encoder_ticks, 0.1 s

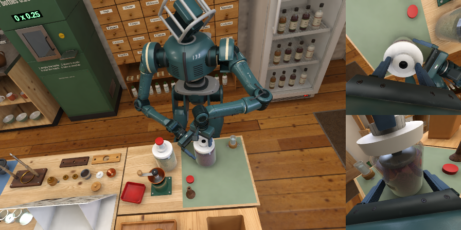R joints 21 21 -57 100 -143 26 -8, 441 89 54, 47 80 -37, 86 -50 0, 103. L joints 75 32 -74 100 -101 99 40, 458 118 170, 0 0 -100, -43 -91 0, 66. Torso joints 422. Base. Camera 1124 272 1116, -64 -27 -72, -21 96 -17
2292,2283,1404,3183,417,2346,1956,103,2902,2416,1204,3183,899,3179,2498,66,422,0,0,2048

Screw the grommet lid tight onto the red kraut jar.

2294,2282,1403,3181,418,2345,1955,90,2897,2417,1213,3183,895,3184,2751,66,422,0,0,2048
